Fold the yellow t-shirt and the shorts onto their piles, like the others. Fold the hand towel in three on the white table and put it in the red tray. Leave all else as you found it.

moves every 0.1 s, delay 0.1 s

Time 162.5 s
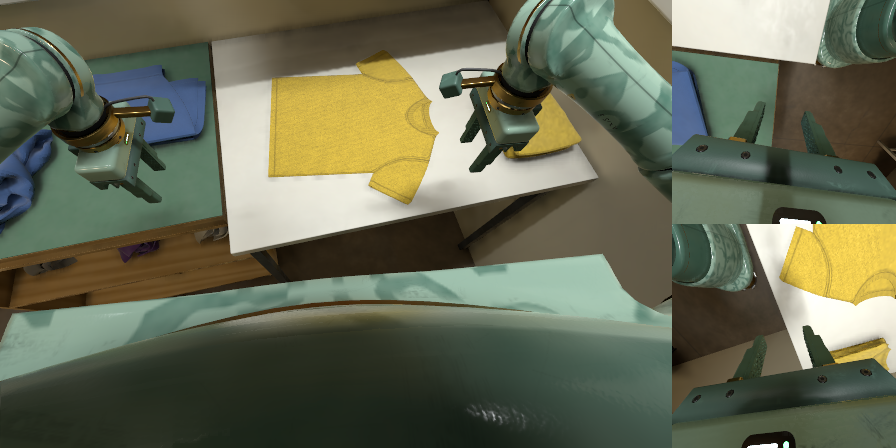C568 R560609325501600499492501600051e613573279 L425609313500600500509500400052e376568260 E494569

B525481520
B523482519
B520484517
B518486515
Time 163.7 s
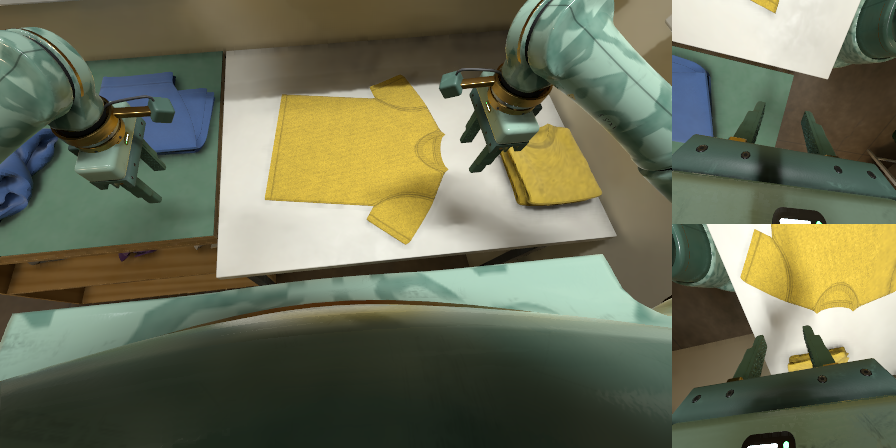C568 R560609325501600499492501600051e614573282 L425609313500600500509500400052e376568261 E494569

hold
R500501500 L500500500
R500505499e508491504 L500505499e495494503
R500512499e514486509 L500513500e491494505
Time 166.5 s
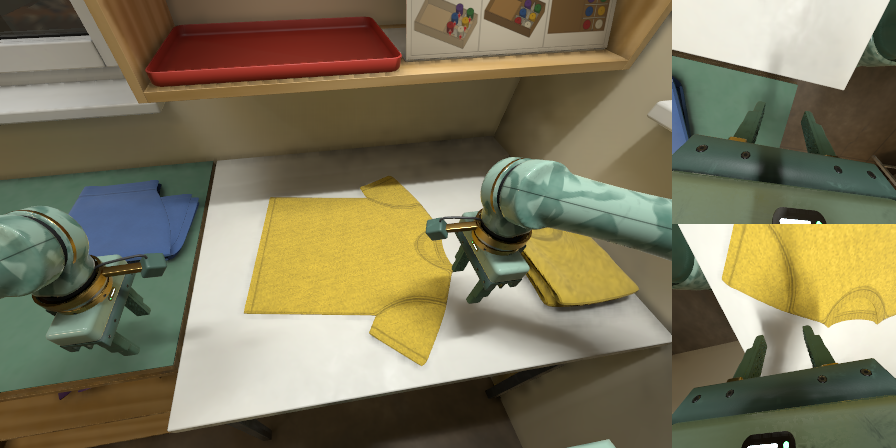C549 R556614313501600499486501599051e621560281 L423614294500600500514500401052e369560245 E491549

hold
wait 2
R500500501 L504499504
R500500503500501500500 L509500509500501500500
R500500506500502500500 L515501515500502500500
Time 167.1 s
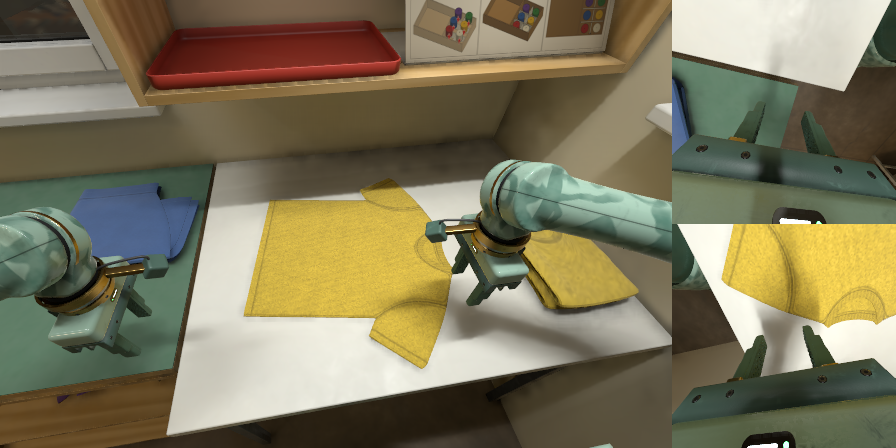C548 R556614314501600499487501599051e621560282 L425614296500600500513500401052e370561248 E491549

R501501507500503500500 L520501520500503500500
R501503509500503500500 L524502523500503500500
R501504510501503500500 L526504525500503500500
R501505510501503500500 L525505525501503500500
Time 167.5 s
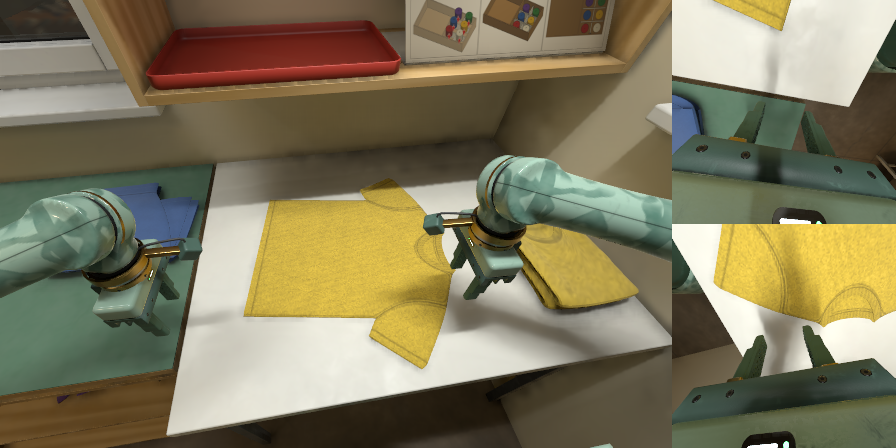C548 R556615317501600499490501600051e620561282 L433615304500600499510499400052e376564257 E491549

R500507509500504501500 L525506524501503500500
R500508509500504501500 L524508522501504500500
R501509509501503500500 L523509522501504499500
R500509509501503500500 L521509521501503499500
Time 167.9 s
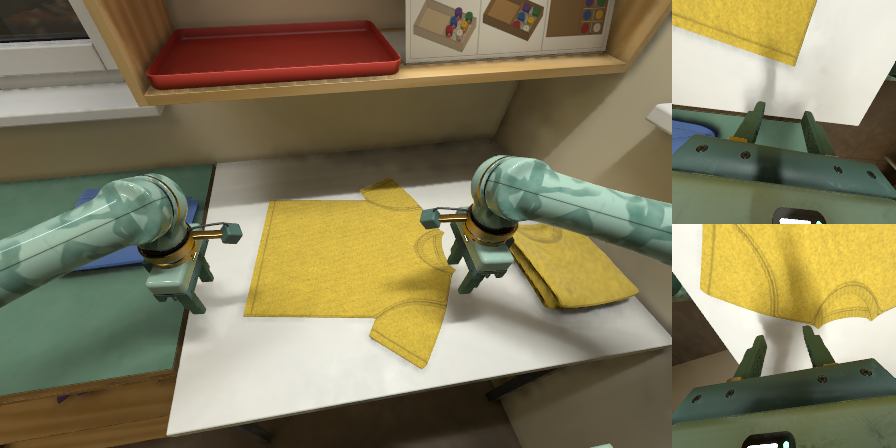C548 R557618321500600499496501600051e619562283 L443618314499600500504500400052e385567268 E491549

R500510509500504500500 L520510519500503500500
R500512509500504500500 L519512518500504500500
R500513508501503500500 L519513516501503500500
R500515508501502500500 L517515515501502500500
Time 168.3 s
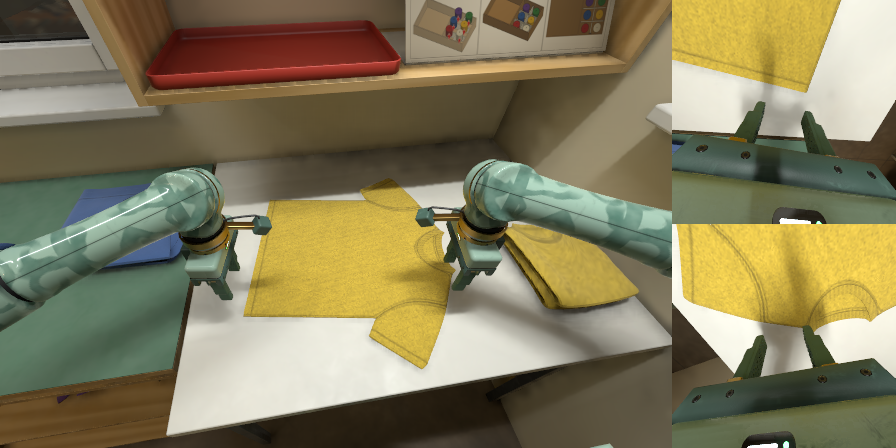C548 R557623325500600499501501600051e617565284 L452623322500600499499499400052e395571275 E491549

R500517508 L516517513501502500500e521515506
R499520507500501500500 L514520512
R500520506 L511521509
R500517504 L507517506
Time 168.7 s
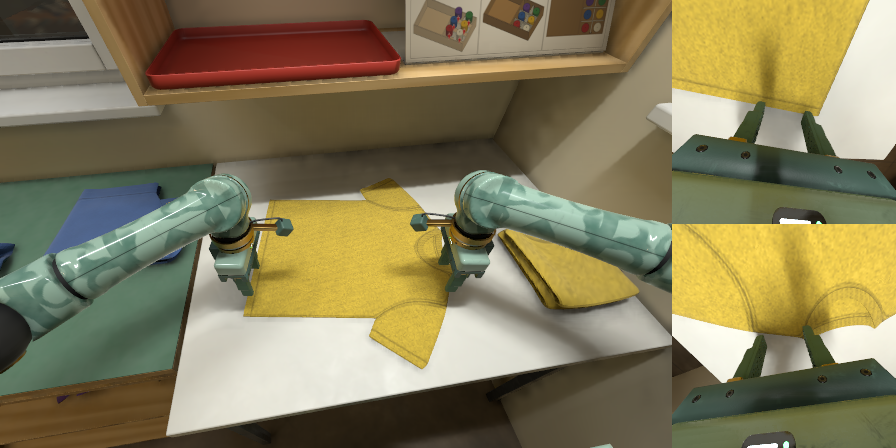C548 R556632329500600499503501600051e614570285 L459632328499600500497500400052e406578279 E491549

R500512502 L505513503
R500505501
R500502500 L500502500
hold
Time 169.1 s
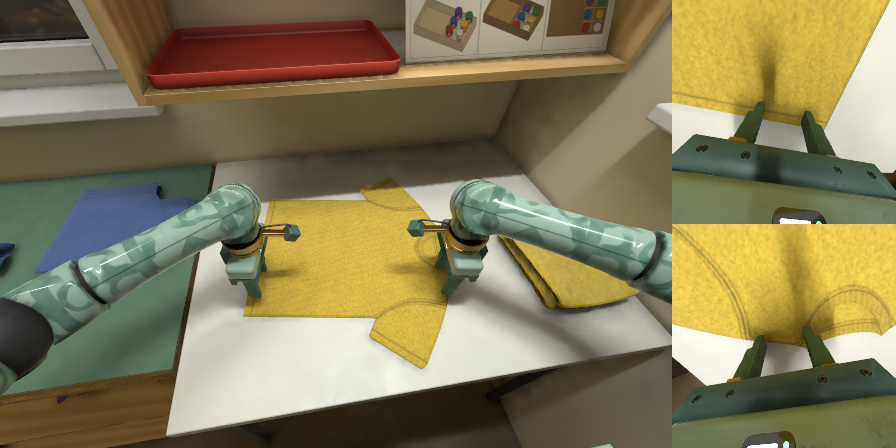C548 R557636330500600500503500600051e613571285 L461635329500600500497500400052e408579279 E491549

hold
hold
R500500499 L500501500
R500501499 L500502500
R500502500 L500502500
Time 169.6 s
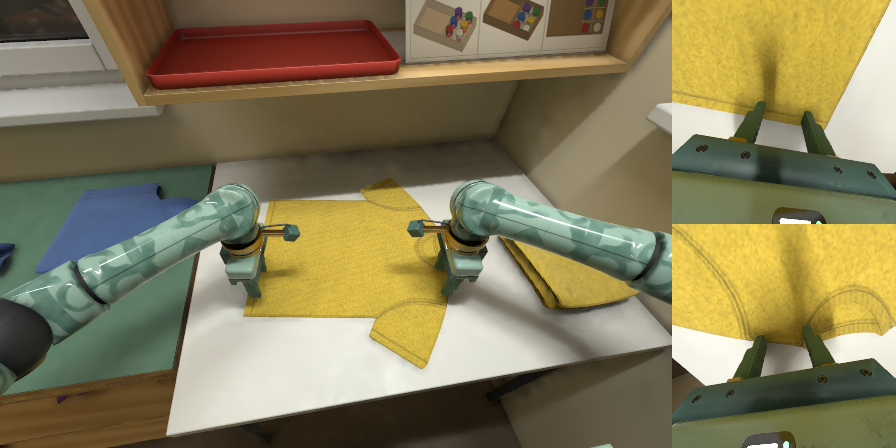C548 R556636329500600500503500600051e613571285 L460636329500600500497500400052e408580279 E491549

R500503500 L500502499
L500503499
R500502500 L500503499
R500502500 L501502500
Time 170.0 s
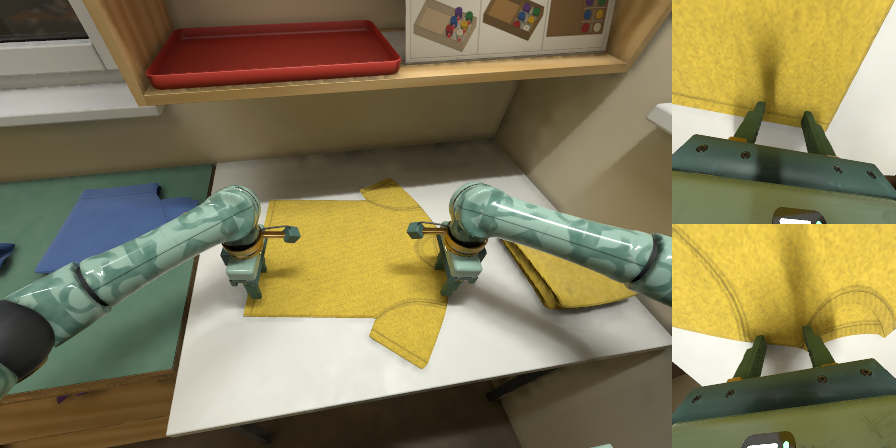C548 R556637329500600500503500600051e613572284 L460637329500600500497500400052e409580278 E491549

R500503499 L501502500500500500497
R500503499 L500503499500500500496
R500502500500500500497 L500503499
R500502500500500500508
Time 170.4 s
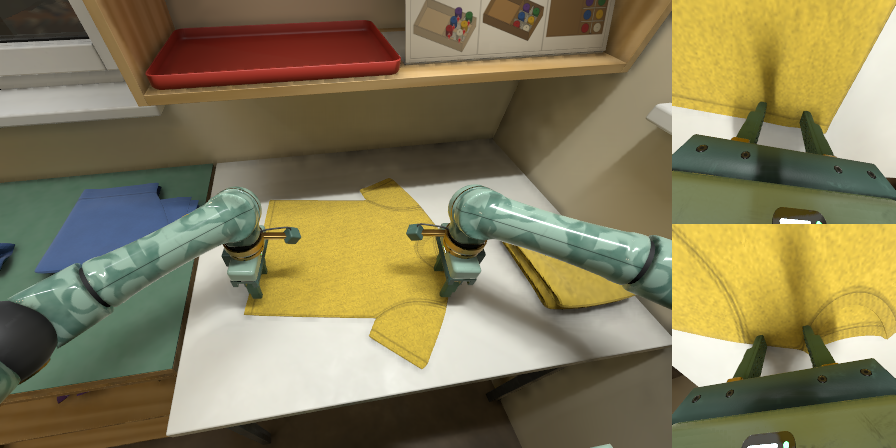C548 R556638329500600500503500600051e612573284 L460638330500600500497500400048e409581278 E491549

R500503500
hold
L500503499499500500503
R500502499
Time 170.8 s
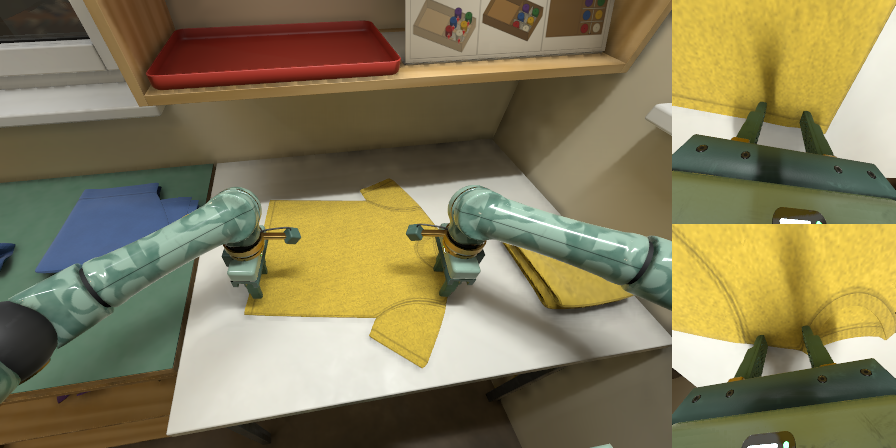C548 R556638330500600500503500600049e612573285 L461638330500600501497501400049e409581279 E491549

L499503499500500500497
hold
L500502499
hold
R500502500500500500494 L500503500499500500496
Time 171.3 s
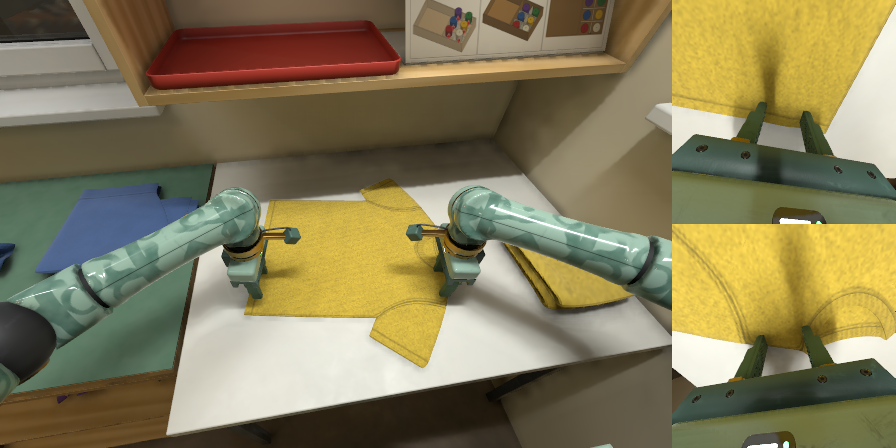C548 R556638330500600500503500600049e612573284 L461638330500600501497501400048e409581278 E491549

hold
hold
hold
R501503499500500500494 L499502499500500500494
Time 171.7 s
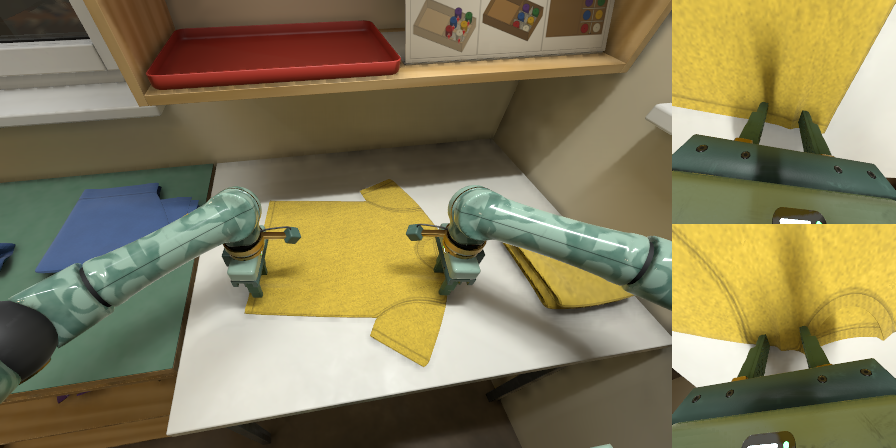C548 R556638330500600501503499600043e612573285 L461638330500600500497500400044e409581279 E491549

hold
L499503499500500500497
L500503499500500500490
hold
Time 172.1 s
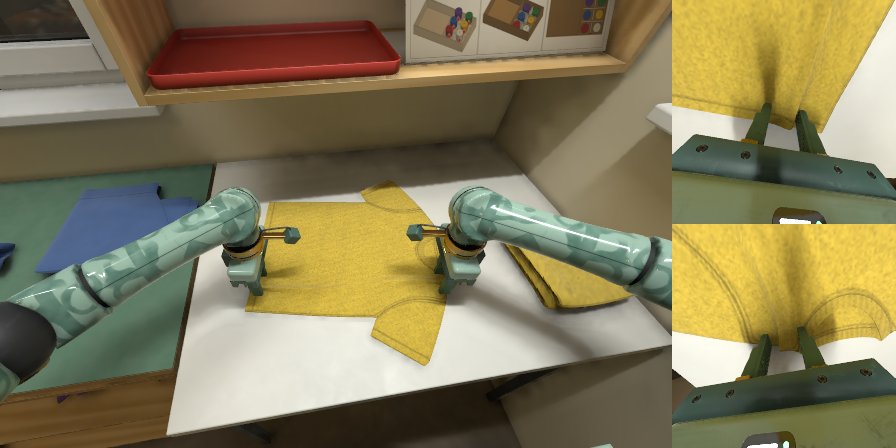C548 R556638330500600501503499600038e613573284 L461638330500600501497501400035e409581278 E491549

L499503500499500500509
hold
hold
L500502499
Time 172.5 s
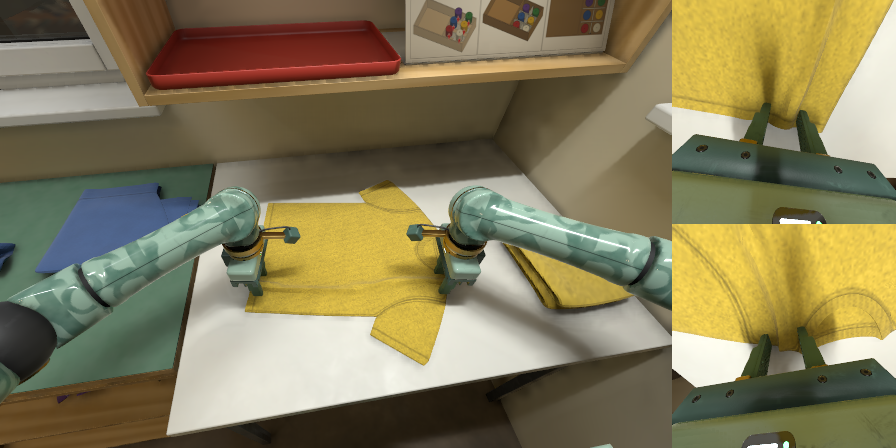C548 R556638330499600501503499600038e613573284 L461638330500600500498500400037e409581278 E491549

hold
L500503500
hold
hold
hold
hold
L500502499
hold
hold
L500503499
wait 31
R500503499499500500494 L500502499500500500494
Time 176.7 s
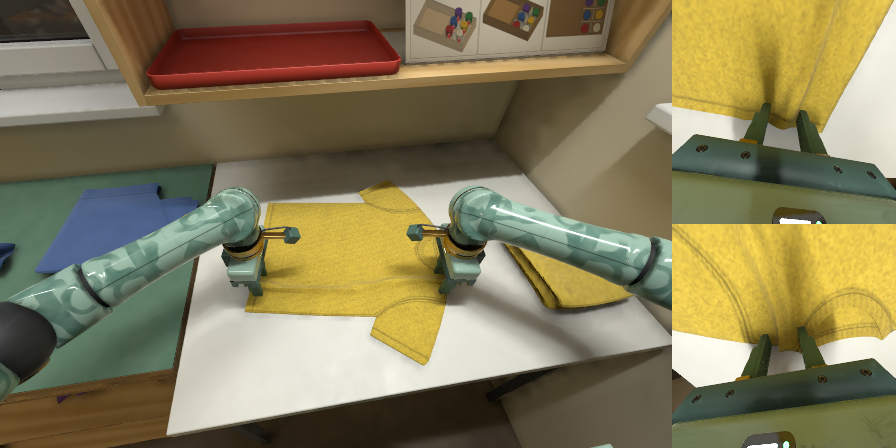C548 R556638330499600501503499600038e613573284 L461638330500600500498500400037e409581278 E491549

hold
R501502500500500499497 L500503500
hold
R500503499499500500496 L499503500499500501494
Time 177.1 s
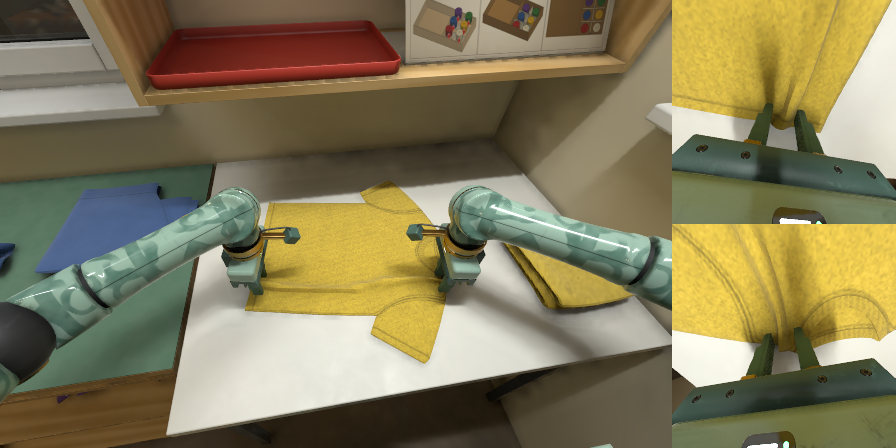C548 R556638330500600501503499600029e612573284 L461638330500600501498501400031e409581278 E491549

hold
R501503499500500500493 L500503499500500500493
hold
R500503499499500500494 L500502499500500500494
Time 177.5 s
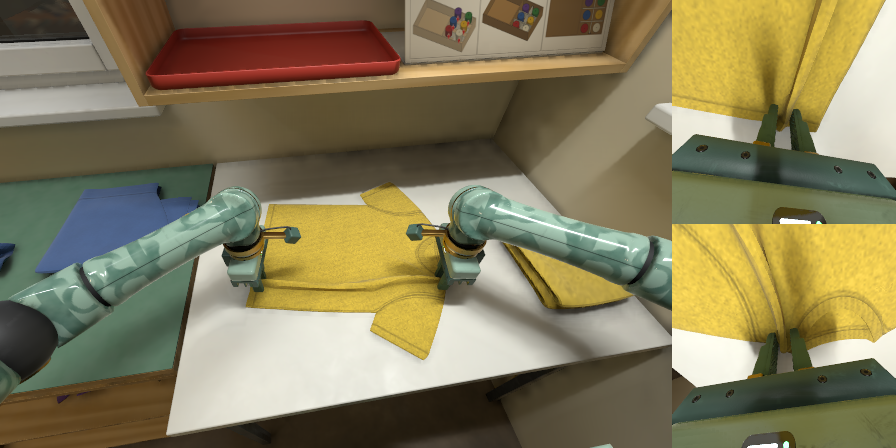C548 R556638330500600501503499600018e613573284 L461638330500600500498500400019e409581278 E491549

hold
R500503500500500500495 L499503500500500500496
hold
R501502499 L499503499499500500497
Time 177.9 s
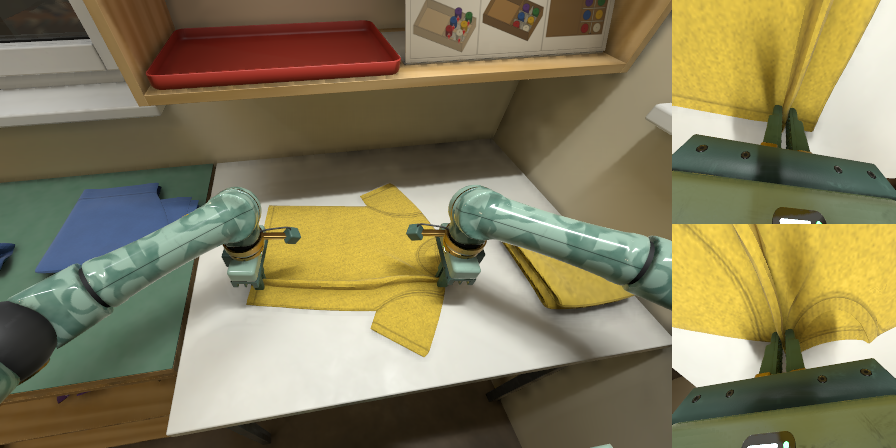C548 R556638330499600501503500600007e612573284 L461638330500600501498501400008e409581278 E491549

hold
R500503499
hold
L499502500
L499502500500500501490
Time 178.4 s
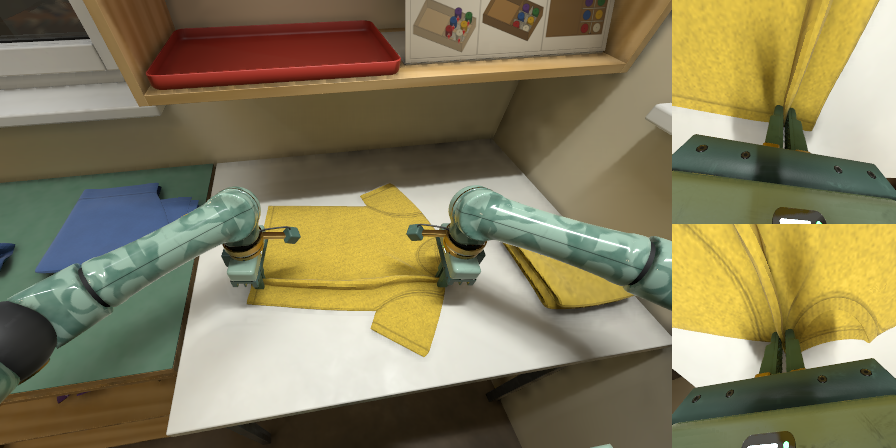C548 R556638330499600501503499600007e613573284 L461638330500600500498500400005e409581279 E491549

L499503499
hold
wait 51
R501502499
R501498499 L499499499
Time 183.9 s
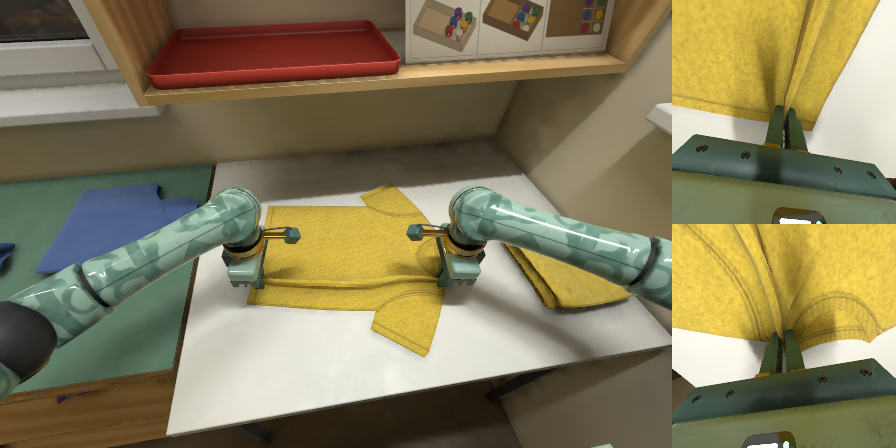C548 R556638330499600501503499600007e613573284 L461638330500600500498500400004e409581278 E491549

R500493498499499499500 L499495499
R500486498499499499495 L499487498
R500480497 L500480497500499499500
R499475496500499500500 L499476496
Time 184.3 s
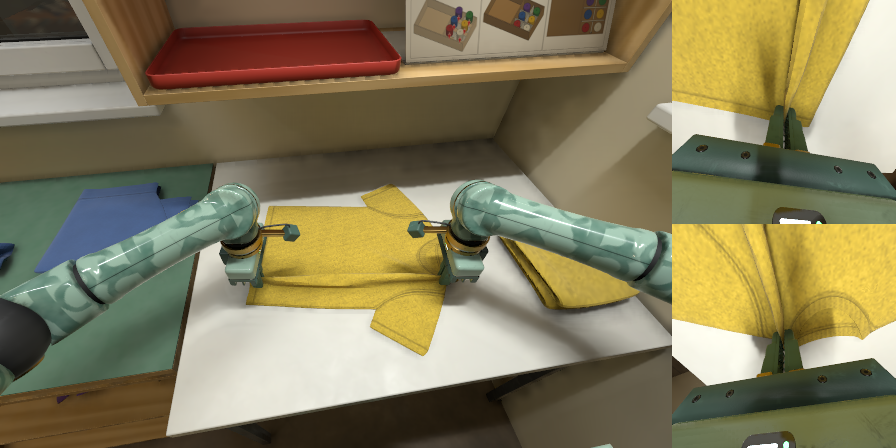C548 R556634329500600500502500600004e613571284 L460634329500600500498500400004e408579279 E491549

R499473495499498500500 L499474495499498500500
R499473495 L498474494
R498473494500498500500 L498474493499499500500
R498474492 L498474491499499500500
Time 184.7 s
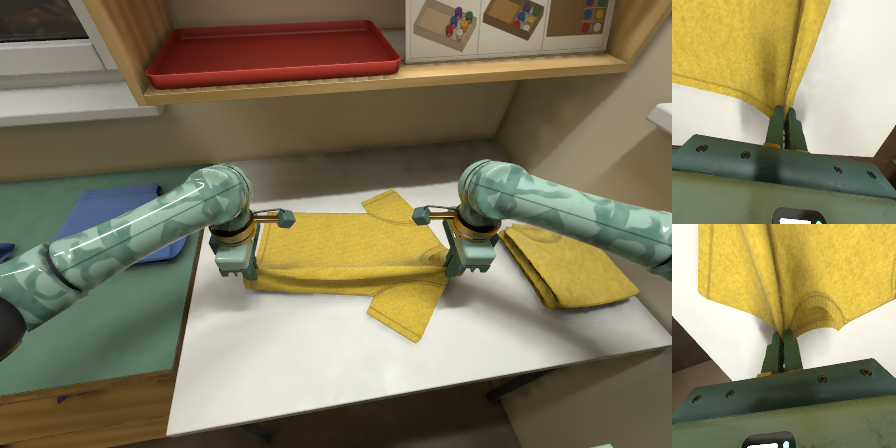C548 R556623327500600499500501600004e615566285 L460623327500600500500500400004e404574280 E491549

R498475491 L497475489
R497475491499499500500 L497476488500499500500
R496475490 L496476487500498500500
R495476489500498499500 L496475485
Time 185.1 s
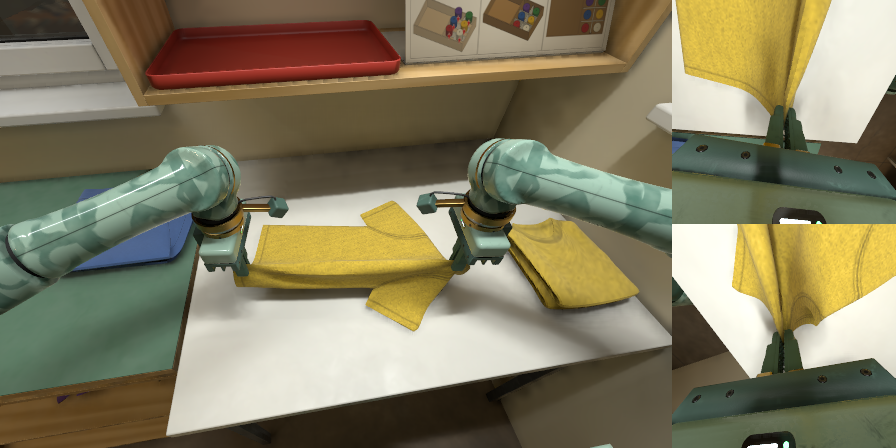C548 R555611323500600499498501600004e617559286 L458611321500600500502500400004e398565281 E491549

R495476488 L496475484499499500500
R495477487499499500500 L496476483499499500500
R495477487499499501500 L495476482
R495477487 L495476481499499500500e489484496
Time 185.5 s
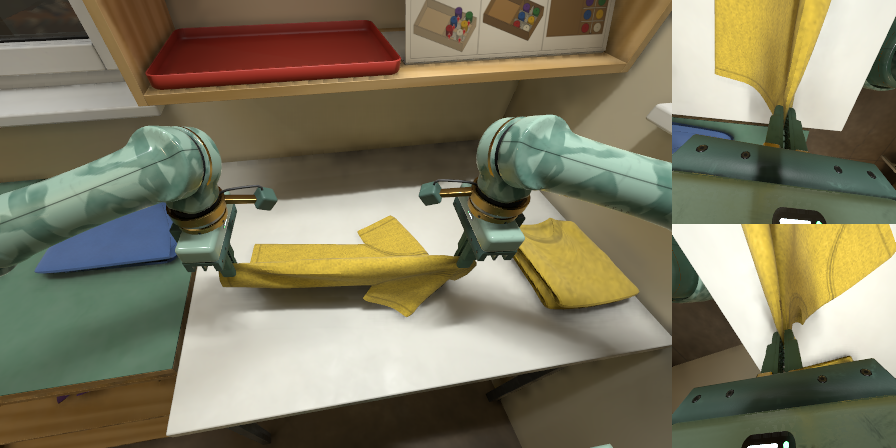C548 R553602318501600499496501600004e618555287 L457602315500600500504500400004e394559280 E491549

R495476487500499500500 L496476481
R495477487500498500500 L496477482500498500500
R495477487 L496477482
R496477487499499500500 L496477482499499500500
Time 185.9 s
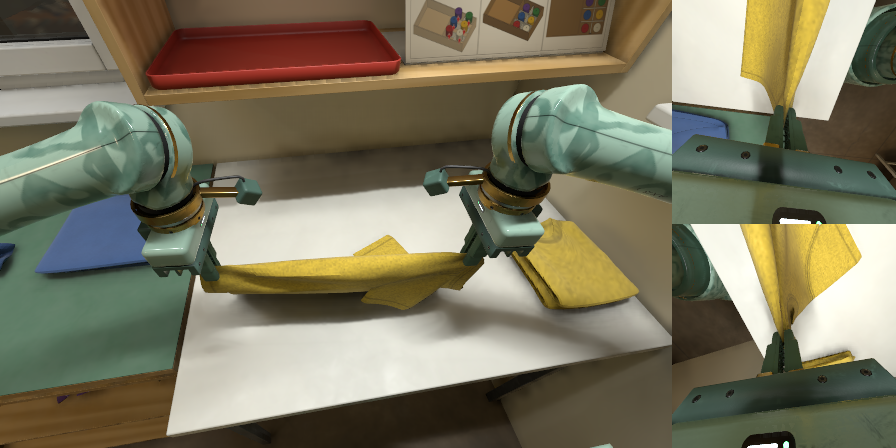C548 R550591312500600500494500600004e618548289 L454591306500600500506500400004e388549278 E491549

R496477487499498500500 L496477482499499500500
R496478487 L497477483499498500500
R496478487500499500500 L497477483
R496477487500499500500 L497477482500499500500
